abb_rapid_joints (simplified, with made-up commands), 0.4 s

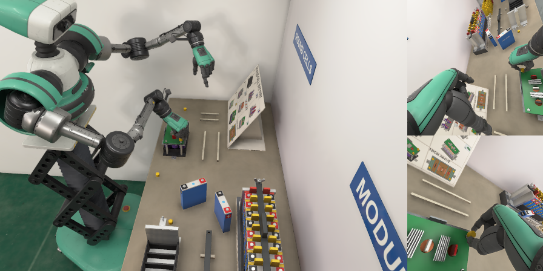R joints 63 8 -87 93 24 -96 97, 445 78 914, 1 0 -100, 96 -26 1, 4, tips 15 34 124, 16 60 126, 6 45 63, -10 43 56, -22 42 51. L joints 57 48 -30 92 83 -88 -29, 525 240 1122, 2 3 -100, -53 85 1, 69, tips 15 12 123, 16 -101 125, 7 -43 74, -10 -40 66, -21 -39 59. Torso joints 337. Base. Camera 594 -916 1785, -4 76 -65, 100 6 1
T_ROB_R: MoveAbsJ [63.5,7.9,-86.6,93.1,24.2,-96.3,97.1], v10, fine, tool0;
T_ROB_R: g_MoveTo 3.9;
T_ROB_R: Set_thumb [15.2,33.6,124.2];
T_ROB_R: Set_index [15.5,59.9,125.6];
T_ROB_R: Set_middle [6.1,45.1,63.2];
T_ROB_R: Set_ring [-10.1,43.5,55.7];
T_ROB_R: Set_little [-22.0,42.2,50.6];
T_ROB_L: MoveAbsJ [57.5,48.2,-30.2,92.2,82.8,-88.4,-29.1], v10, fine, tool0;
T_ROB_L: g_MoveTo 69.5;
T_ROB_L: Set_thumb [15.2,12.3,122.9];
T_ROB_L: Set_index [15.7,-101.0,125.2];
T_ROB_L: Set_middle [6.6,-43.3,73.7];
T_ROB_L: Set_ring [-9.9,-40.3,65.9];
T_ROB_L: Set_little [-21.1,-38.9,59.4];
Set_torso [336.7];
Set_base [0.0,0.0,0.0];

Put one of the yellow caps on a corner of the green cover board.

T_ROB_R: MoveAbsJ [62.8,7.9,-86.7,92.2,24.0,-95.2,97.0], v20, fine, tool0;
T_ROB_R: g_MoveTo 0.0;
T_ROB_R: Set_thumb [16.3,47.4,119.0];
T_ROB_R: Set_index [17.9,46.8,120.1];
T_ROB_R: Set_middle [6.0,45.1,63.1];
T_ROB_R: Set_ring [-10.3,43.7,55.6];
T_ROB_R: Set_little [-21.6,42.2,50.5];
T_ROB_L: g_MoveTo 70.1;
T_ROB_L: Set_thumb [14.9,11.9,122.6];
T_ROB_L: Set_index [15.7,-105.3,123.5];
T_ROB_L: Set_middle [6.6,-44.1,73.2];
T_ROB_L: Set_ring [-10.2,-40.4,65.5];
T_ROB_L: Set_little [-20.8,-38.8,59.4];
